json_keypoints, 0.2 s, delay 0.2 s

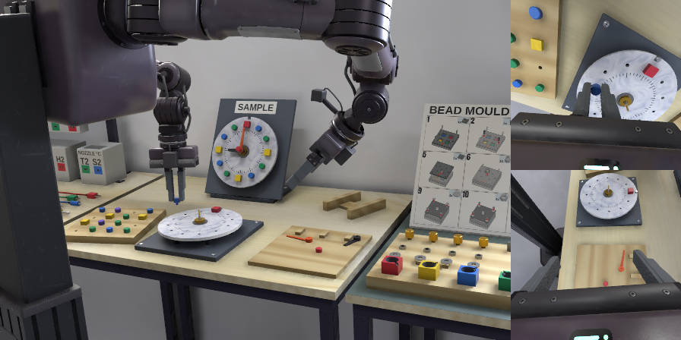R 411 -189 188, -28 64 -72, 92 40 0, 110. L 344 173 91, -9 -6 -99, 64 -77 -2, 14. Base. Camera -530 -1083 571, 65 71 -27, 73 -68 -7
{"right": {"points": [444.7, -265.3, 274.4, 351.8, -214.2, 188.5, 470.9, -162.9, 188.1]}, "left": {"points": [354.6, 179.7, 209.8, 354.7, 159.7, 90.3, 332.5, 186.0, 90.8]}, "base": [0.0, 0.0, 0.000]}

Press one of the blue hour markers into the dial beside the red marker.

{"right": {"points": [444.0, -265.7, 274.6, 351.2, -214.7, 188.7, 470.2, -163.3, 188.3]}, "left": {"points": [431.0, 108.4, 199.8, 416.1, 86.5, 82.4, 404.8, 103.0, 82.4]}}
